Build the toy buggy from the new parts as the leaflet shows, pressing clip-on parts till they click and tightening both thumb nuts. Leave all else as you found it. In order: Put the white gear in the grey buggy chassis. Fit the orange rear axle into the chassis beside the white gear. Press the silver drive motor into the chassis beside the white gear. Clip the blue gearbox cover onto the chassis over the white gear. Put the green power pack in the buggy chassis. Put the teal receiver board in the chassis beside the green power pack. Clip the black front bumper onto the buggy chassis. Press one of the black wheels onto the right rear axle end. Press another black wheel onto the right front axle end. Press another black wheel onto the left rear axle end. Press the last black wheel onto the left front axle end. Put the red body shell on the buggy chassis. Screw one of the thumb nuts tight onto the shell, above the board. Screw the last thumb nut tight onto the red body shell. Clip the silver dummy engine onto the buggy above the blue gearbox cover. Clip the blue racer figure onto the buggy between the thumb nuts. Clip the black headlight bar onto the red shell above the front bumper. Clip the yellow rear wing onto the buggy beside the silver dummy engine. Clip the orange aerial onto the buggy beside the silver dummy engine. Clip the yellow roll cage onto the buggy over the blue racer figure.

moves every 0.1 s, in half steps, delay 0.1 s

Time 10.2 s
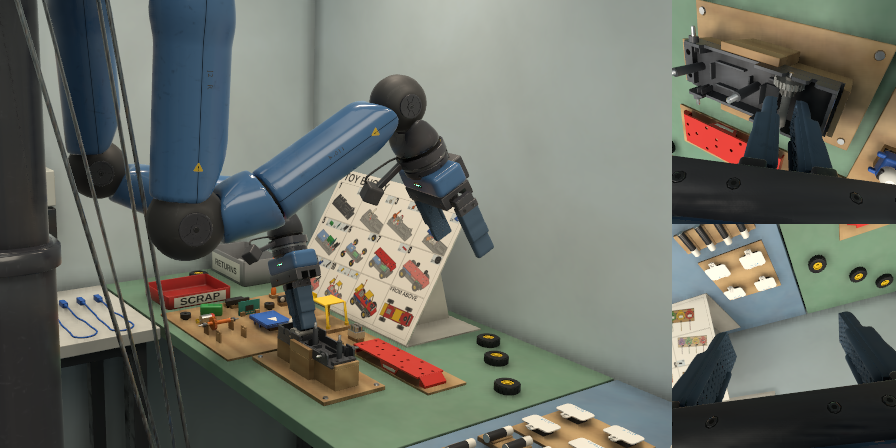C513 R546572559545586523455500589094e454556517 L488626619523592467447540575014e402556609

L474474525508518496500
L457490538516536495540
L445502547523552492540
L439512549528562493540
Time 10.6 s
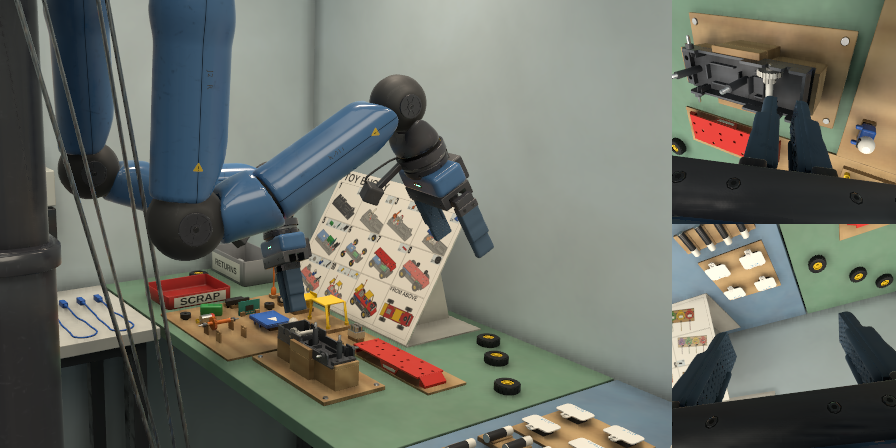C513 R546572559545586523455500589094e454556517 L482621625521593470460537584014e399556607

L436516552528568496540
L436516552528570496540
L436516552525570496540
L436516552524570501540
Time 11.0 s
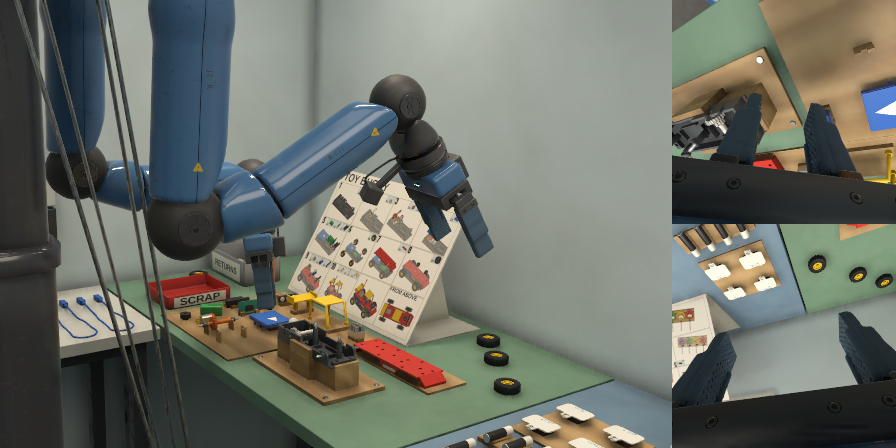C513 R546572559545586523455500589094e454556517 L469623636514597480509519598047e394556604

L436516552523570502532
L436514552522570504500
L437516551520568507500
L443518547518564509500
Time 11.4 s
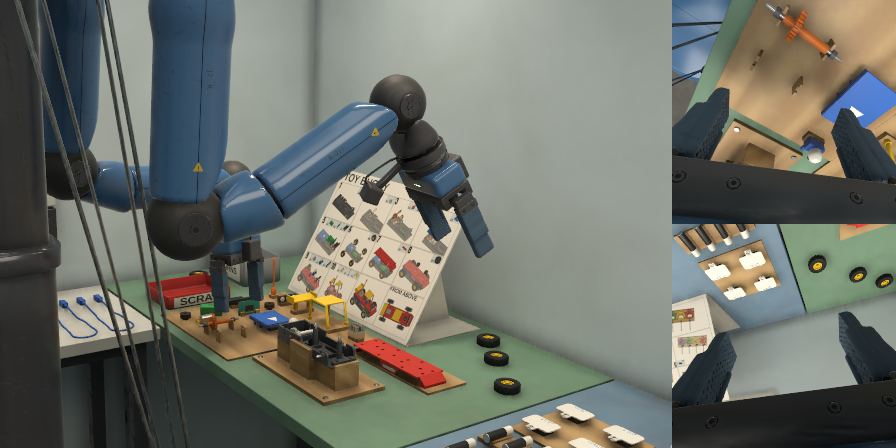C513 R546572559545586523455500589094e454556517 L455627648506599492558503581094e392556601

L461526533512544507500
L478532516505520504500
L491522508503506502500
hold
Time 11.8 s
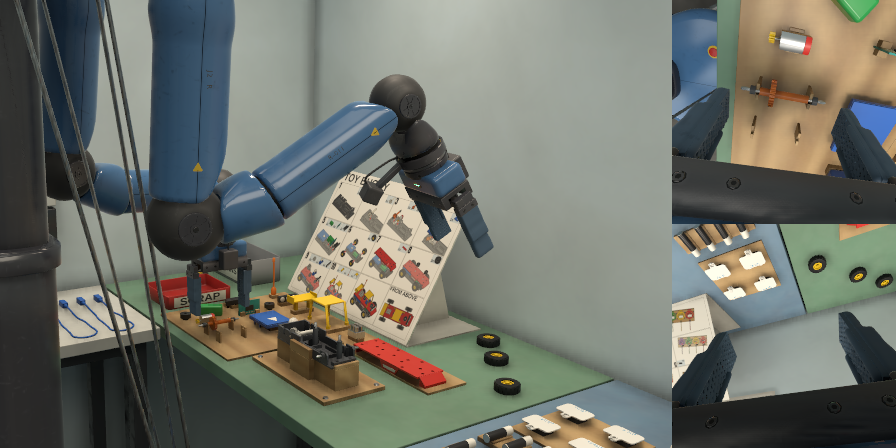C513 R546572559545586523455500589094e454556517 L446632655500600499582500558094e392555599

L500500500
hold
L500502500
L500512500
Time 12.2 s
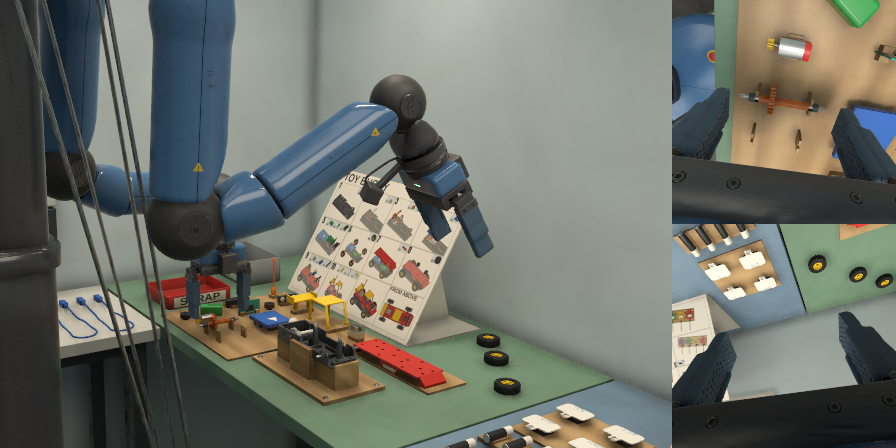C513 R546572559545586523455500589094e454556517 L445633655500600500582500558094e392555599

L500524500
L500526500
L500522500
L498512499
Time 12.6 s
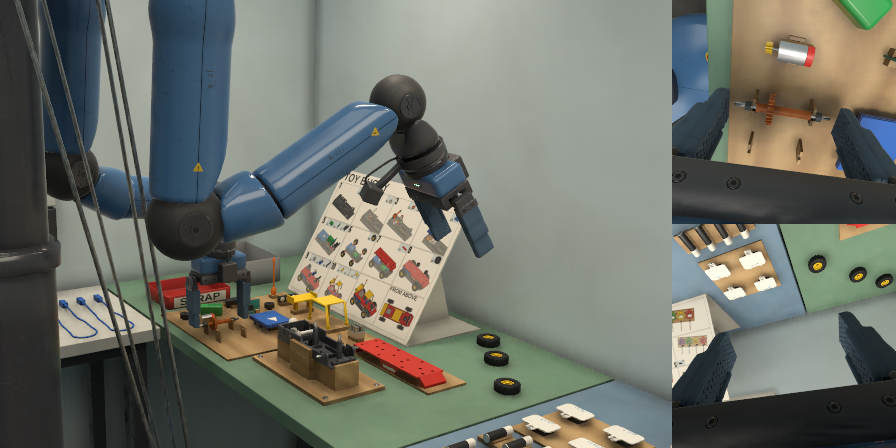C513 R546572559545586523455500589094e454556517 L445638655500600500582500558094e392556600

hold
hold
L500500500500500500460
L500500500500500500460
L500500500500500500460
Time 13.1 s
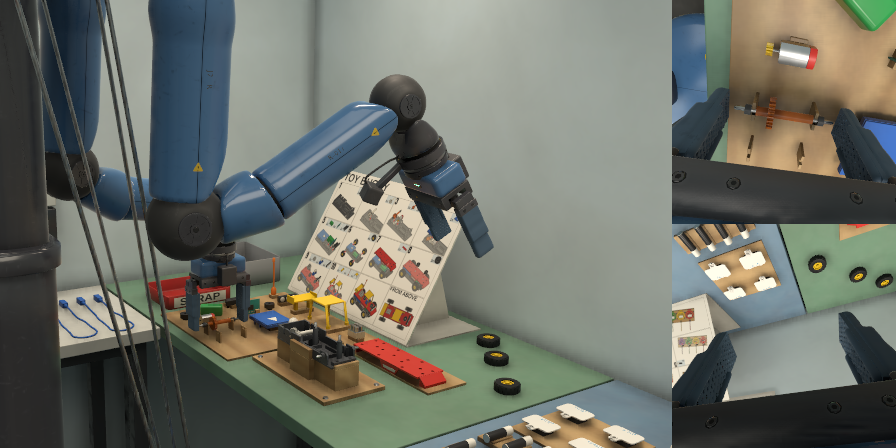C513 R546572559545586523455500589094e454556517 L445639655500600500582500558094e393556600

hold
L500500500500500500490
L500500500500500500490
L500500500500500500490
hold
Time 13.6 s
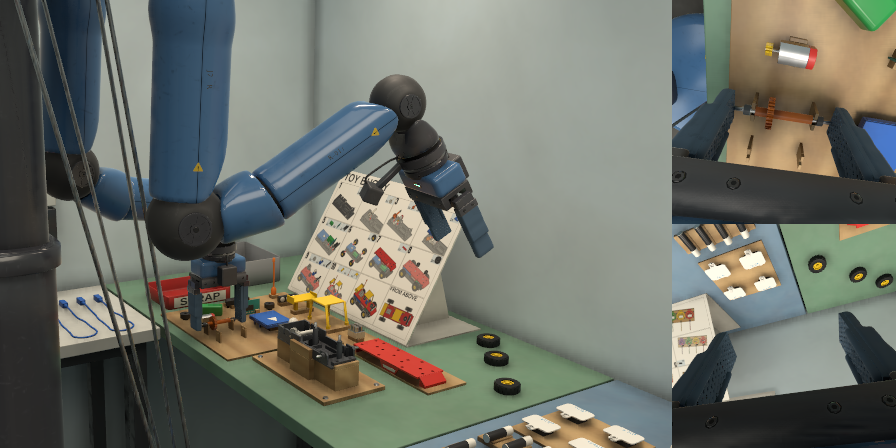C513 R546572559545586523455500589094e454556517 L445639655500600500582500558085e393556600

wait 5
L500482500
L501462498
L506452495
L515452486
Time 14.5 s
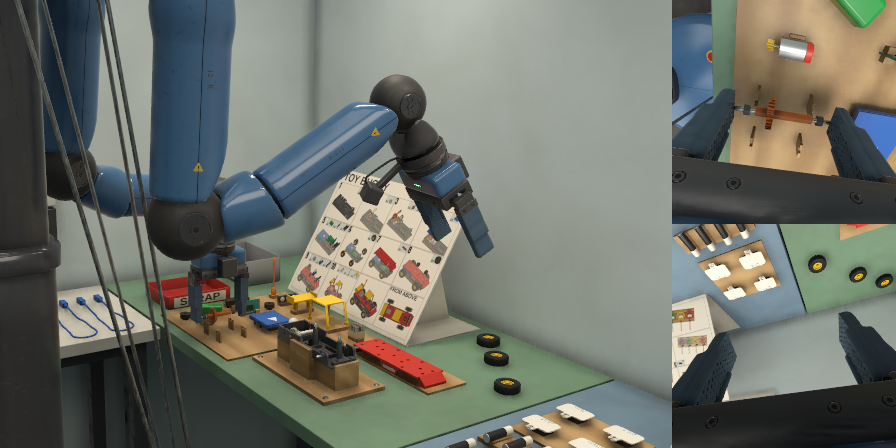C513 R546572559545586522455500589094e454556517 L445634655500600500582500558085e392556599

L542462464
L569472441
L580476432
L581476431
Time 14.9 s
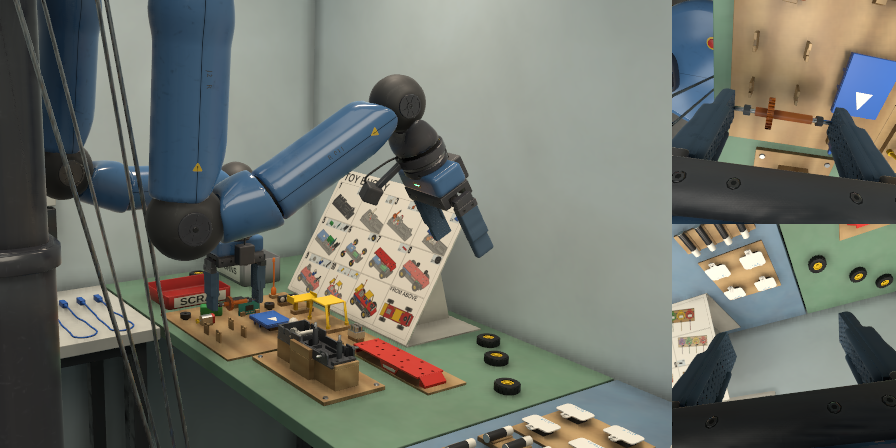C513 R546572559545586522455501589094e454556517 L456626645499600501582500558085e390556601

L583476429
L583476429
L581476431
L576480434
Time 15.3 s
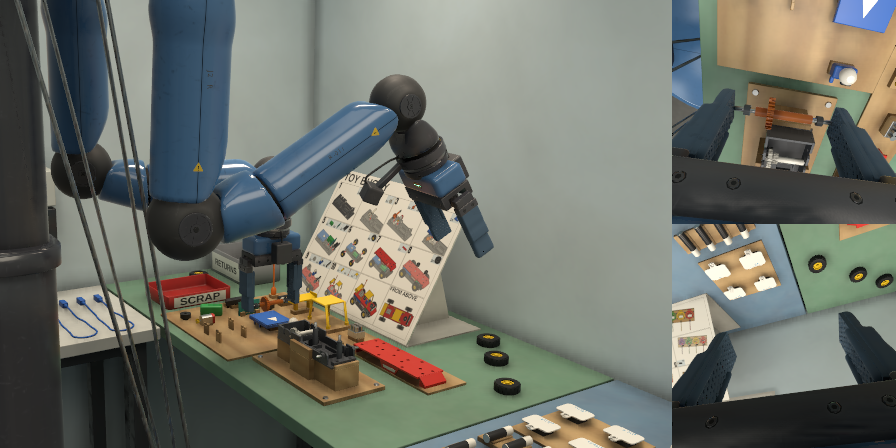C513 R546572559545586522455501589094e454556517 L474620630499600501582500558085e396556607

L556498452
L532518474
L514524491
L504520498
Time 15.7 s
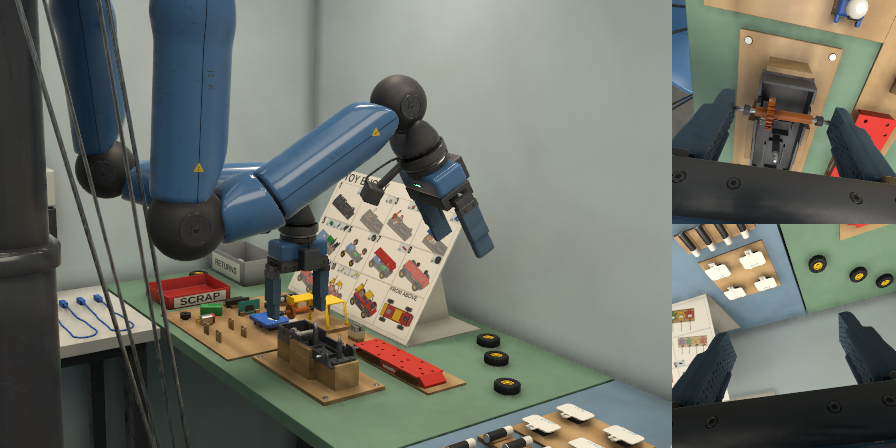C513 R547572559545586523455500589094e454556517 L484621621499600500582500558085e406556609

L500512500
hold
hold
hold
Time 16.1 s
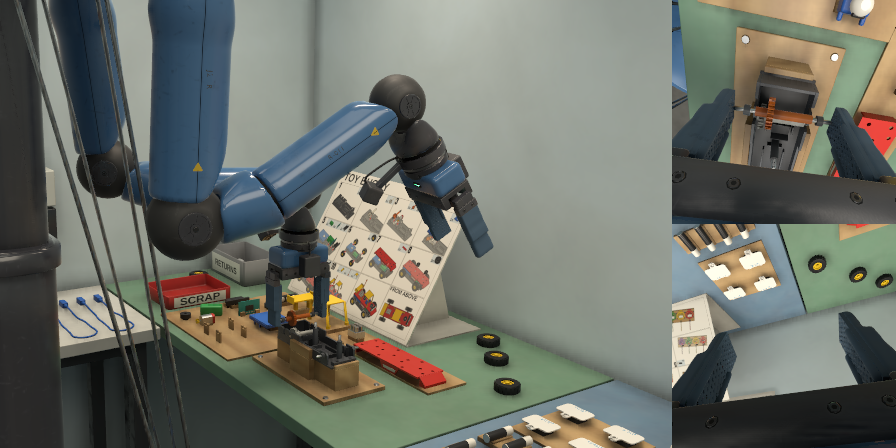C513 R546572559545586522455500589094e454556517 L485624621500600500582500558085e406556609

hold
hold
L500504500
L500508500
L500510500500502497500
